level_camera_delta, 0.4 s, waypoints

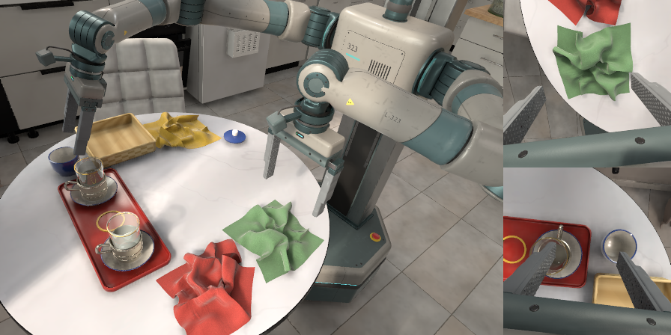R -374 529 678, -28 94 -20, -57 0 82, 91. L 139 492 519, -1 100 1, -69 -1 72, 128. Camera 1409, 7 64 76, 99 -11 0

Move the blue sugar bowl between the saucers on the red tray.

R456518534497498503500 L500500500
